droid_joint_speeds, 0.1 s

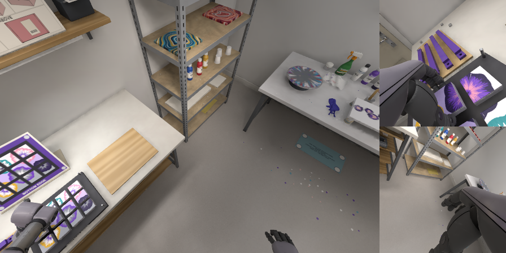R joints -50 14 133 0 -47 0, 213 -319 182, 0 -16 -99, 98 18 -3, 96, tips 15 -12 123, 26 105 124, 5 106 125, -16 106 122, -40 102 103. L joints -23 44 58 28 -72 138, 56 715 50, 0 0 -100, 87 -49 0, 50, tips 14 -14 124, 23 -79 125, 5 -79 125, -12 -43 56, -28 -40 51. Torso joints 787. Base. Camera 228 14 956, 52 11 -85, 21 -98 0

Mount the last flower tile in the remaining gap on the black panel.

[0.00, 0.00, 0.00, 0.00, 0.00, 0.00, 0.00, 0.000, 0.000, 0.000, 0.000, 0.000, 0.000, 0.000, 0.000, 0.000, 0.000, 0.000, 0.000, 0.000, 0.000, 0.000, 0.11, -0.07, -0.16, -0.09, 0.08, -0.09, 0.63, 0.000, 0.000, 0.000, 0.000, 0.000, 0.000, 0.000, 0.000, 0.000, 0.000, 0.000, 0.000, 0.000, 0.000, 0.000, 0.000, 0.000, 0.000, 0.00]
